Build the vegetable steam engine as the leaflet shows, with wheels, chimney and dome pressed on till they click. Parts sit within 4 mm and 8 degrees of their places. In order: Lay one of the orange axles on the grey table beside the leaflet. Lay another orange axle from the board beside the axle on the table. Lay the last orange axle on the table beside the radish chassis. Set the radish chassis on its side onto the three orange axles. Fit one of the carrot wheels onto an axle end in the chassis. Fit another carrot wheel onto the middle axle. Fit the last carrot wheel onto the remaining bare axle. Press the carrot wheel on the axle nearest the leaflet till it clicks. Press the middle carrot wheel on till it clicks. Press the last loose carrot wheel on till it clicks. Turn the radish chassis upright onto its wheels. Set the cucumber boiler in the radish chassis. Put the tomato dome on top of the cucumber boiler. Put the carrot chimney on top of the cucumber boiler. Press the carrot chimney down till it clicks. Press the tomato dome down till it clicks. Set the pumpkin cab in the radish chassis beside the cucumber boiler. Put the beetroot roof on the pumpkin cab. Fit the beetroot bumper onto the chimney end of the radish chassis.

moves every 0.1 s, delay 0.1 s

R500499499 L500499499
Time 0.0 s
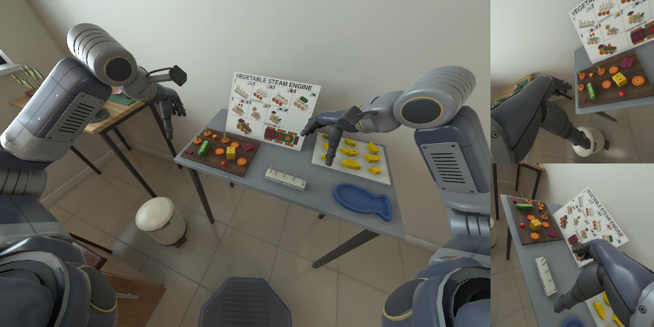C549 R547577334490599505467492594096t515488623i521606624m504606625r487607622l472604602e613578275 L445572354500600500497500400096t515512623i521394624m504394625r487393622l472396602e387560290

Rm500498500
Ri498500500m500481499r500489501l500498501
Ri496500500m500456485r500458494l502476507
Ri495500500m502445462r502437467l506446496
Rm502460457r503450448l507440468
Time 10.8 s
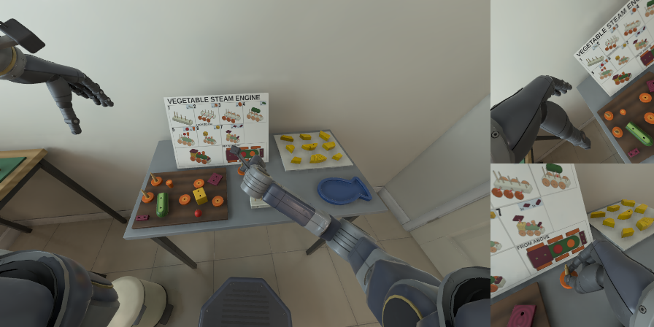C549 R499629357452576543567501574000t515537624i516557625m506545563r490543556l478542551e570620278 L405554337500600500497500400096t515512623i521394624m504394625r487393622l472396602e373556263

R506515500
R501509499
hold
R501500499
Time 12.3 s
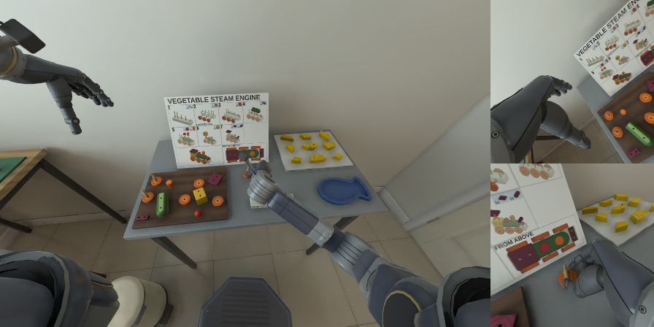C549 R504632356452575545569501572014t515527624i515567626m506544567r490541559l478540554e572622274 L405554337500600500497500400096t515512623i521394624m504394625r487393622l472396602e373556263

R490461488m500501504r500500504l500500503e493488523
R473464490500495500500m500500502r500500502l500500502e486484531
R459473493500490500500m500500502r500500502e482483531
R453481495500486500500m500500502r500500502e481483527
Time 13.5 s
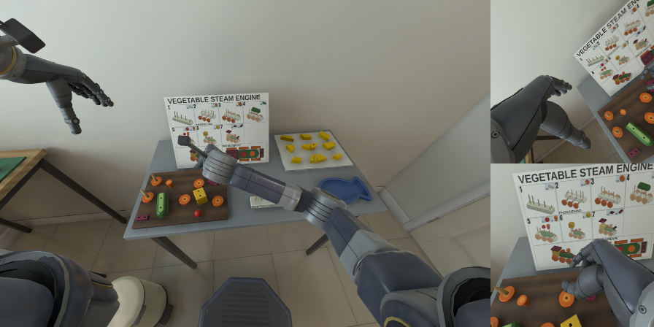C549 R450611349437576514522500598015t515526624i515569626m507543574r490540566l479539560e546601301 L405554337500600500497500400096t515512623i521394624m504394625r487393622l472396602e374556263

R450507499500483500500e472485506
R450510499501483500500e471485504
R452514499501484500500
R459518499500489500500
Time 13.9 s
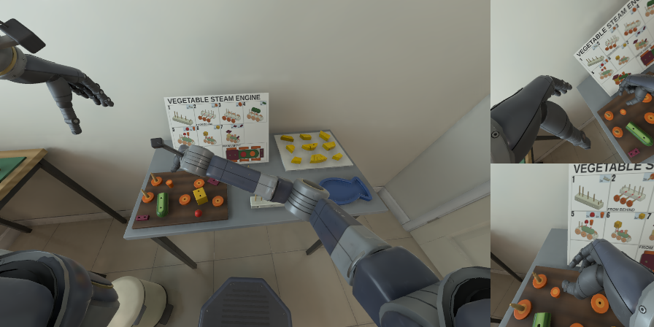C549 R427615348436577497496500600015t515526624i515569626m507543574r490540566l479539560e533595303 L405554337500600500497500400096t515512623i521394624m504394625r487393622l472396602e374556263

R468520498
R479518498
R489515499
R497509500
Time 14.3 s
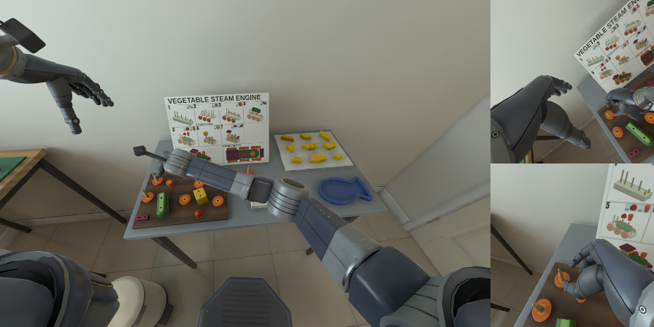C549 R414623347437577492489501599015t515526624i515569626m507543574r490540566l479539560e524594300 L405554337500600500497500400096t515512623i521394624m504394625r487393622l472396602e374556263

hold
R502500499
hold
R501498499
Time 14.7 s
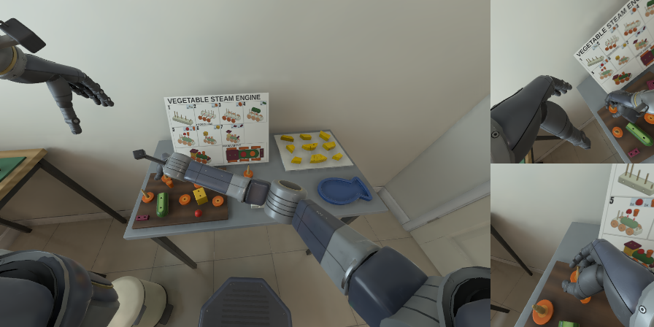C549 R413625347436577493489501599015t515526624i515569626m507543574r490540566l479539560e524594300 L405554337500600500497500400096t515512623i521394624m504394625r487393622l472396602e374556263

R502490499501504500500
R504482498501508500500
R511483497500515500500e498496501
R517490498500523500500e496499498
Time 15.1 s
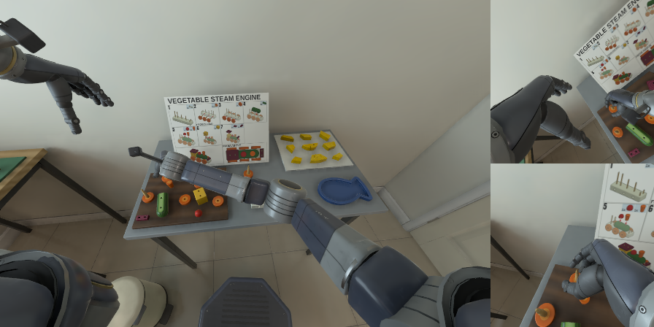C549 R415620347436577501502500600015t515526624i515569626m507543574r490540566l479539560e523593300 L405554337500600500497500400096t515512623i521394624m504394625r487393622l472396602e374556263

R519500499500526501500e492503495
R517510499500525501500e488504492
R511514500501519500500
R503513499501511500500
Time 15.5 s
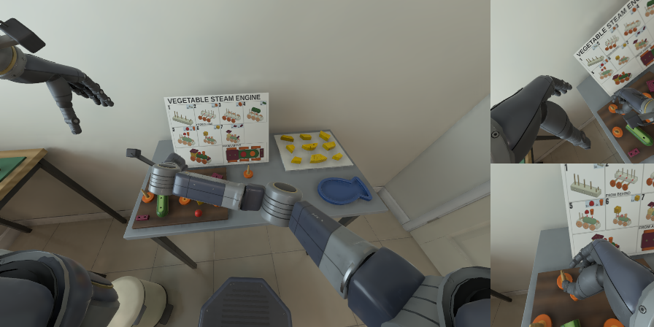C549 R422622348440576524536500593015t515526624i515569626m507543574r490540566l479539560e519595297 L405554337500600500497500400096t515512623i521394624m504394625r487393622l472396602e374556263

R500508499500505500500
hold
R501500499
hold
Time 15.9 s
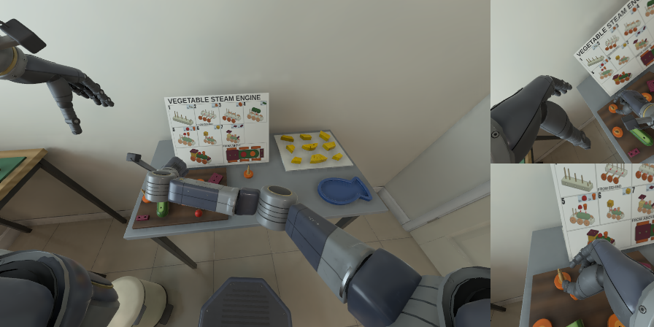C549 R422625348441576526541500591015t515526624i515569626m507543574r490540566l479539560e518595296 L405554337500600500497500400096t515512623i521394624m504394625r487393622l472396602e374556263

R500501499t500504500i500494500
R495507501t500505500
R490513503500500499500t500505500i501493500
R489514504t500505500i501493500
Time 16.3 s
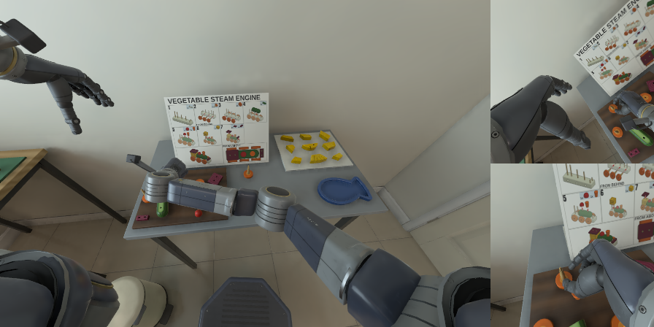C549 R419628349441577526540500591008t515530624i515563626m507544574r490540566l479539560e515594295 L405554337500600500497500400096t515512623i521394624m504394625r487393622l472396602e374556263

R491512503t500504500i501493500
R496506501t500504500i501493500
Rt500505500i501493500
Rt500505500i500496500
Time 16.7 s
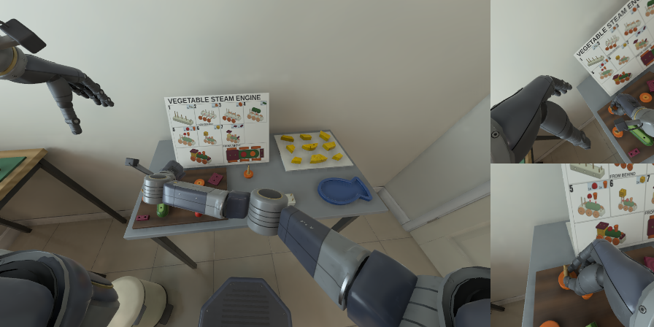C549 R416632350442577526540500591000t515534625i516555626m507544574r490540566l479539560e512594293 L405554337500600500497500400096t515512623i521394624m504394625r487393622l472396602e374556263

Rt501505499i501493498r500500499l500500499
Rt501507498i502491497m500500497r500500497l501500498
Rt500507498i501491497l501500497
Rt501511497i501493497m500500497r500500497
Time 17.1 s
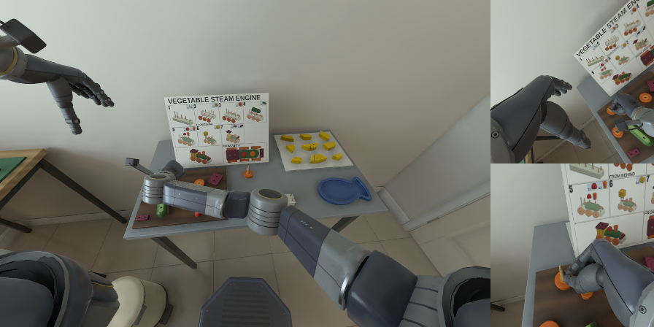C549 R416632350442577526540500591000t515537625i518548624m507544572r490540564l479539558e512594293 L405554337500600500497500400096t515512623i521394624m504394625r487393622l472396602e374556263

Rt501512497m500500497r500500497l501500497
Rt501514496i502490496m500500497r500500497
Rl500500498
Rt501506498i501494498m500499500r499500500l500501500
Rt501495500i499506500m500500504r500500502l500500502
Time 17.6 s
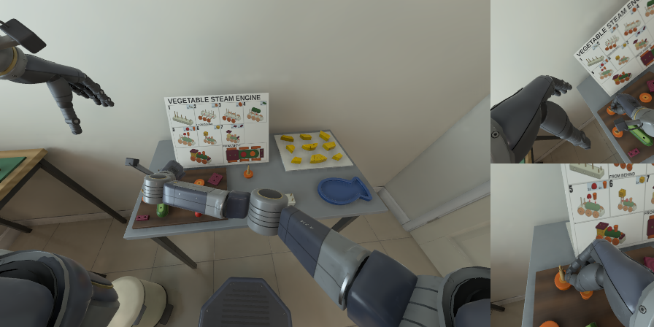C549 R416632350442577526540500591000t515541624i518550625m507544568r490540561l479539555e512594293 L405554337500600500497500400096t515512623i521394624m504394625r487393622l472396602e374556263

Rt500487500i497518501m500500506l500501504
Rt500487500i498516500r500500502
Ri499510500r500500502l500500502
Rr500500502
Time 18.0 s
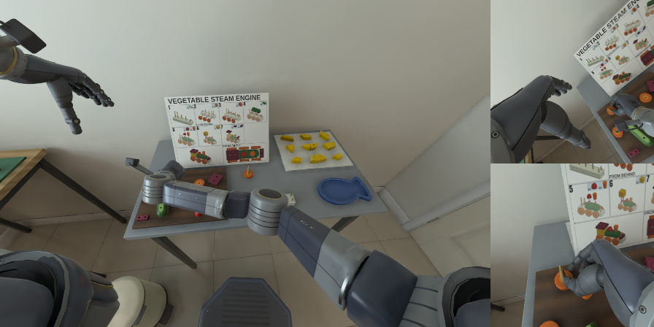C549 R416632350442577526540500591010t515529624i515565626m507543574r490540563l479540558e512594293 L405554337500600500497500400096t515512623i521394624m504394625r487393622l472396602e374556263

Rt500499500r500500502l500499501
R501499500500499500500r500500502
R499499500500494500500
R498499500500488501500
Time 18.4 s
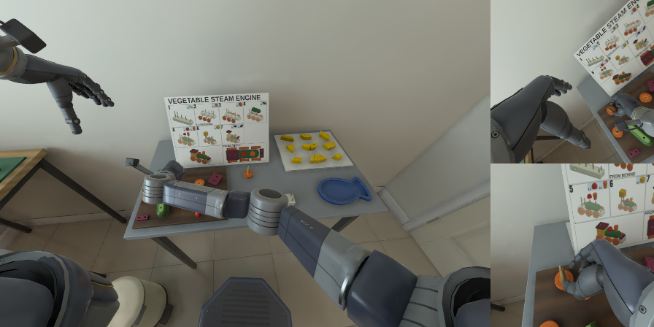C549 R416632351441577525539500592013t515527624i515566626m507543574r490540566l479539560e513594293 L405554337500600500497500400096t515512623i521394624m504394625r487393622l472396602e374556263

R497499499500485501500
R496499500500485500500
R495500500500485500500
R496500499500485500500
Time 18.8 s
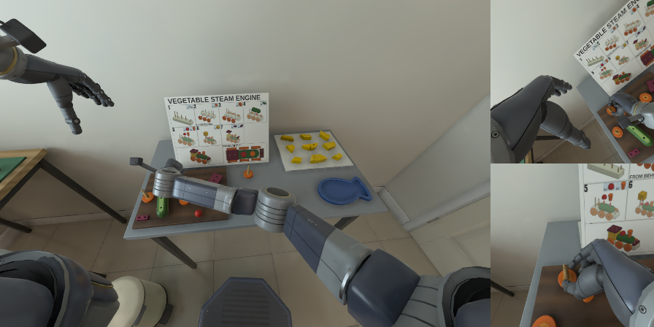C549 R414632350437577511518500598013t515527624i515566626m507543574r490540566l479539560e517595296 L405554337500600500497500400096t515512623i521394624m504394625r487393622l472396602e374556263

R499499499500491500500
hold
hold
hold
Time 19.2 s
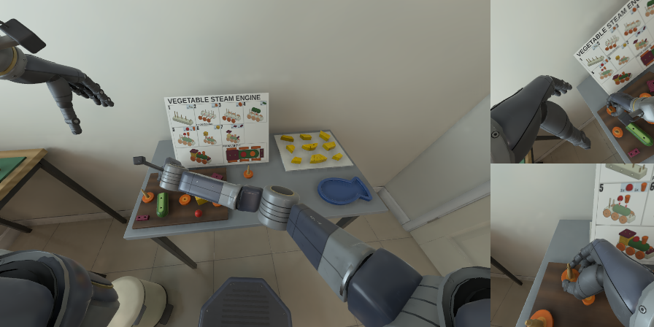C549 R413632350436577504507500600013t515527624i515566626m507543574r490540566l479539560e519595296 L405554337500600500497500400096t515512623i521394624m504394625r487393622l472396602e374556263

Rt500504500i500496500
Rt500505500i500495500
Ri500495500
Rt500504500i500494500
Rt500504500i500495500
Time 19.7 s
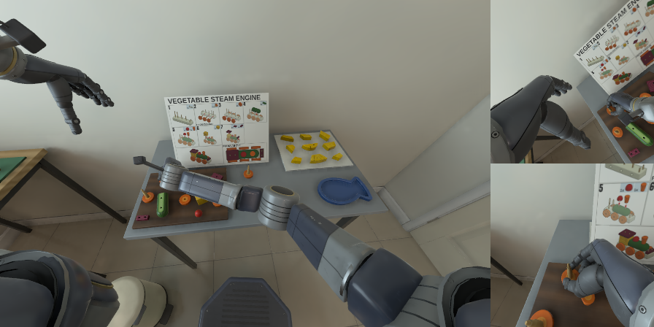C549 R413632350436577504507500600005t515532624i515561626m507543574r490540566l479539560e519595296 L405554337500600500497500400096t515512623i521394624m504394625r487393622l472396602e374556263

R501499499t500504500i501494500
Rt500504500i501493500
Rt500502499i501496498
Rt500507497i501491496m500500498r500501498l500501499
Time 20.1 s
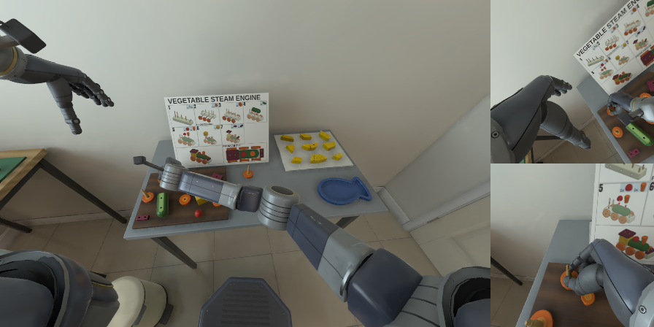C549 R413632350436577505507500600001t515534625i516557627m507543574r490540566l479539560e519595296 L405554337500600500497500400096t515512623i521394624m504394625r487393622l472396602e374556263

Rt501513495i502487494m500500497r500500497l501500497
Rt501515495i502487495m500500497l501501497
Rm500500497r500500497
Rm500500497r500500497l501500498
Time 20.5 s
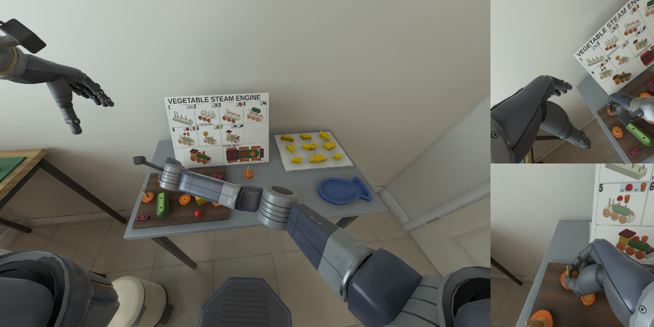C549 R413632350436577504507500600000t515535624i516555625m507544571r490540563l479539557e519595296 L405554337500600500497500400096t515512623i521394624m504394625r487393622l472396602e374556263

Rt502513496m500500497r500500497l500500498
Rm500500497r500500497l500500498
R501497499
R502487499m500500497r500501497l500501498e501493505
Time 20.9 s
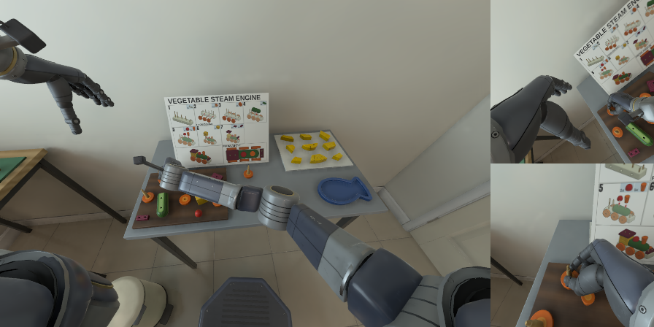C549 R413632350436577504507500600000t515535624i516555625m507544568r491540560l479540554e519595296 L405554337500600500497500400096t515512623i521394624m504394625r487393622l472396602e374556263

R504475499500502500500
R511462499501505500500m500500497l500501498
R518454497500509500500r499501499
R529455498500511500500e512492510
